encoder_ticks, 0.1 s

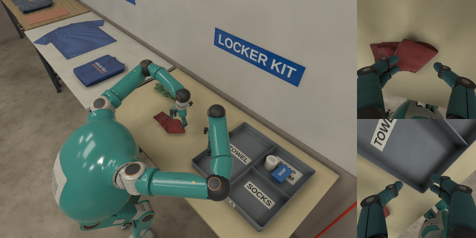R joints 122 77 -65 108 -72 102 12, 483 -213 952, 0 0 -100, -64 -76 0, 56, tips 0 -37 145, 12 36 147, -12 36 146. L joints 133 51 -84 105 -74 99 0, 455 85 883, -3 24 -97, 12 -96 -24, 71, tips 0 44 145, 12 -43 147, -12 -43 146. Torso joints 331. Base. Camera 38 -748 1856, 31 62 -72, 88 -48 -3
3439,2922,1309,3274,1227,3213,2184,56,0,-37,145,12,36,147,-12,36,146,3557,2624,1092,3246,1206,3170,2043,71,0,44,145,12,-43,147,-12,-43,146,331,0,0,2048

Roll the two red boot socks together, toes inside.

3439,2923,1310,3274,1228,3213,2184,56,0,-37,145,12,36,147,-12,36,146,3557,2623,1091,3247,1205,3170,2047,71,0,45,145,12,-44,147,-12,-44,146,331,0,0,2048
